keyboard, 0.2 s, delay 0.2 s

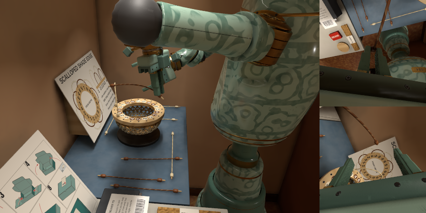R -63 323 864, -90 36 -26, -41 -89 20, 85. L 6 319 734, 17 98 -11, 55 -1 84, 12. Base. Camera 651, 1 46 89, 100 -3 0

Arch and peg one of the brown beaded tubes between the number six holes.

R> a25 f4 s8 i6 q3 l1 x42 L> x12
